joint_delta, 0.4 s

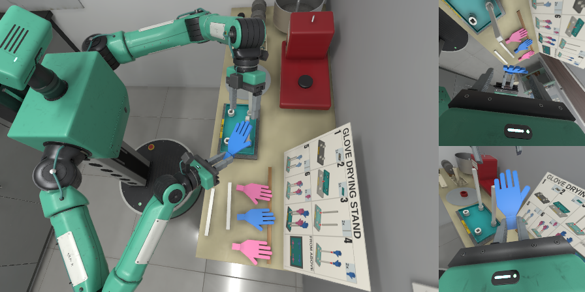R joints 61 61 -55 130 -126 44 11, 580 -154 1063, 70 61 -38, 72 -61 34, 21. L joints 90 17 -59 78 -78 92 110, 634 -30 1152, -6 -56 -83, 73 -59 34, 81. Torso joints 576. Base. Camera 662 -399 1739, -15 39 -91, 99 7 -13

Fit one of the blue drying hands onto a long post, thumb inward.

R500500500500500500500479 L507488494493494501497500 B500500500
